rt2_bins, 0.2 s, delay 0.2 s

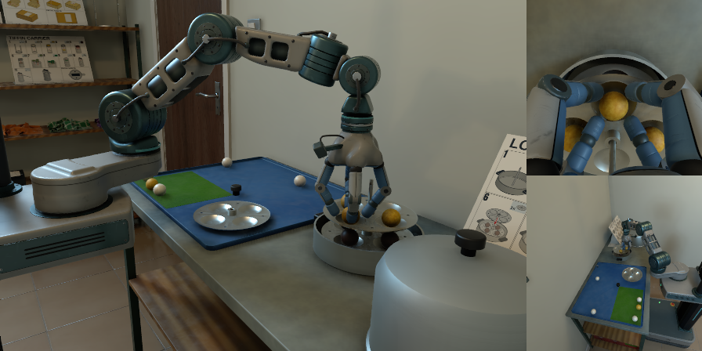R 516 -338 930, -1 0 -100, 66 75 -1, 42, tips 0 -30 157, 31 0 157, 0 30 157, -31 0 157. Base. Camera -79 -905 1243, 54 79 -29, 83 -56 1

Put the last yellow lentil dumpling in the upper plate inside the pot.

0 121 153 146 128 128 126 186 128 128 128 128 128 128 128 128 128 128 128 128 128 128 128
